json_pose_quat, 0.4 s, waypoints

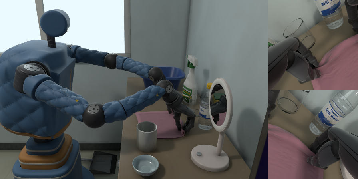R 750 -240 17, -4 -2 -100, 100 6 -4, 5, tips 16 33 124, 24 58 125, 6 51 125, -13 48 121. L 740 -83 18, -1 -7 -100, -100 -7 1, 8, tips 17 -25 124, 24 -48 124, 6 -50 125, -13 -48 121. Camera 530 -1066 536, 0 93 -38, 100 0 0
{"right": {"position": [0.750, -0.240, 0.017], "rotation": [0.007, -0.684, -0.730, 0.019], "gripper": 0.005, "thumb": [0.016, 0.033, 0.124], "index": [0.024, 0.058, 0.125], "middle": [0.006, 0.051, 0.125], "ring": [-0.013, 0.048, 0.121]}, "left": {"position": [0.740, -0.083, 0.018], "rotation": [0.028, 0.730, -0.682, 0.020], "gripper": 0.008, "thumb": [0.017, -0.025, 0.124], "index": [0.024, -0.048, 0.124], "middle": [0.006, -0.050, 0.125], "ring": [-0.013, -0.048, 0.121]}}

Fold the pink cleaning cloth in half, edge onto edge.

{"right": {"position": [0.749, -0.241, 0.014], "rotation": [0.010, -0.685, -0.728, 0.019], "gripper": 0.000, "thumb": [0.017, 0.033, 0.124], "index": [0.023, 0.048, 0.124], "middle": [0.006, 0.047, 0.125], "ring": [-0.012, 0.049, 0.121]}, "left": {"position": [0.740, -0.083, 0.014], "rotation": [0.028, 0.732, -0.680, 0.017], "gripper": 0.000, "thumb": [0.022, -0.068, 0.105], "index": [0.022, -0.026, 0.113], "middle": [0.006, -0.040, 0.118], "ring": [-0.013, -0.047, 0.121]}}
